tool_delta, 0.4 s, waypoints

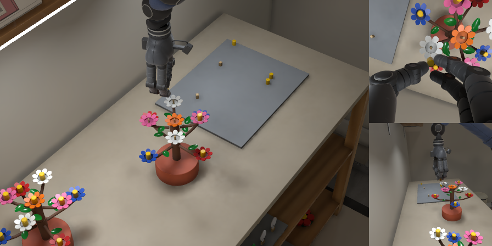R -91 1130 1269, 0 100 -2, -31 -2 -95, 4, tips 0 -14 177, 15 15 179, -15 10 177. Base. Camera 1390, -2 71 70, 100 3 0

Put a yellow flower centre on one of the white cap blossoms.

R507500501500500500496t500504499i500496499m500500500 B500500500
